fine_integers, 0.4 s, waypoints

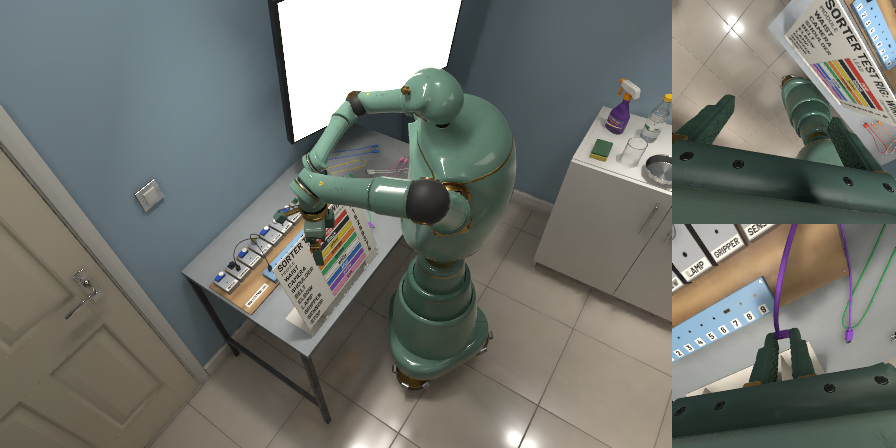R 433 -162 162, -1 0 -100, -75 -67 1, 15. L 379 288 500, 0 0 -100, 0 -100 0, 110. Base. Camera 222 1044 1487, 9 -64 -77, -100 -3 -10
43295,-16173,16157,28643,-12841,-147,1486,37857,28763,49951,-31398,0,38,11000,0,0,0

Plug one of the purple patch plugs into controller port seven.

52513,-12867,14870,27922,-8831,6282,0,37836,28755,49926,-31418,-12,1,11000,-11,-3,-7
